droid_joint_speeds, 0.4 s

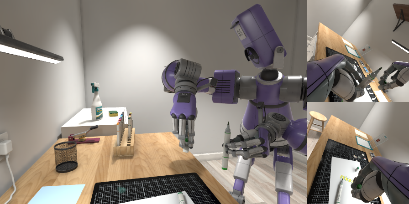R joints -49 139 94 83 77 -65 27, 668 -157 186, 0 0 -100, 95 31 0, 2, tips 14 37 124, 24 51 125, 5 57 125, -10 43 55. L joints 87 27 -71 120 -10 -69 151, 579 -67 164, 53 -81 -24, -83 -56 3, 6, tips 15 -36 124, 24 -57 125, 6 -57 125, -11 -42 56. Torso joints 282. Camera 1106 33 361, -82 -56 -13, -57 82 0

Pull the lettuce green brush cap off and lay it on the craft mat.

[-0.18, 0.08, -0.39, -0.39, -0.11, 0.49, 0.14, 1.00, -0.001, -0.003, 0.000, 0.002, 0.003, 0.003, -0.001, 0.002, 0.000, 0.000, 0.000, 0.000, -0.01, 0.00, 0.00, -0.01, -0.01, 0.01, 0.01, 1.00, 0.000, 0.000, 0.000, 0.000, 0.000, 0.000, 0.000, 0.000, 0.000, 0.000, 0.000, 0.000, 0.005]
